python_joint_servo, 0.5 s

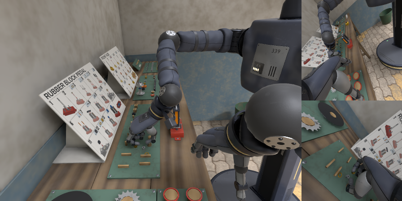R joints 96 7 -116 82 61 -75 94, 606 -27 26, -4 -17 -98, 98 -21 0, 9, tips 17 30 106, 18 64 108, 7 43 74, -10 40 66, -21 39 60. L joints 53 48 -30 92 99 -102 -59, 496 265 140, 1 0 -100, 11 99 0, 96, tips 15 12 123, 21 -106 124, 4 -106 125, -13 -107 122, -28 -104 102. Torso joints 639. Base. Camera 708 494 447, -24 -87 -42, -95 30 -7
right.servo_j([1.675, 0.129, -2.026, 1.437, 1.059, -1.312, 1.636])
right.gripper.move(0.009)
right.move_thumb(0.017, 0.030, 0.106)
right.move_index(0.018, 0.064, 0.108)
right.move_middle(0.007, 0.043, 0.074)
right.move_ring(-0.010, 0.040, 0.066)
right.move_little(-0.021, 0.039, 0.060)
left.servo_j([0.918, 0.840, -0.521, 1.612, 1.735, -1.786, -1.031])
left.gripper.move(0.096)
left.move_thumb(0.015, 0.012, 0.123)
left.move_index(0.021, -0.106, 0.124)
left.move_middle(0.004, -0.106, 0.125)
left.move_ring(-0.013, -0.107, 0.122)
left.move_little(-0.028, -0.104, 0.102)
torso.move(0.639)
base.move(0.000, 0.000, 0.000)

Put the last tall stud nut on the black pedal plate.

right.servo_j([1.651, 0.107, -2.058, 1.409, 1.053, -1.293, 1.669])
right.move_middle(0.006, 0.043, 0.073)
right.move_little(-0.022, 0.039, 0.060)
left.servo_j([0.919, 0.840, -0.521, 1.612, 1.736, -1.787, -1.030])
